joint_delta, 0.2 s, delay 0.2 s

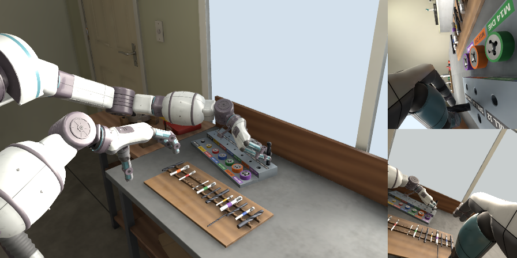R joints 93 34 -73 126 -134 53 -134, 578 162 282, 12 38 -92, 58 72 37, 119, tips 21 -14 152, 30 130 154, 6 130 154. L joints 36 57 -7 72 123 -44 -140, 785 639 80, 86 13 -49, -20 97 -11, 8, tips 23 -39 153, 24 -77 155, 9 -56 79. Torso joints 475. Base. Camera 1068 -556 790, -40 81 -44, 91 42 -5

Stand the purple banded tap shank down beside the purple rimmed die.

R500500500501500500501500t500500500i500500500m500500500 L442542519567503529561499t499501500i499500500m499501514 B500500500
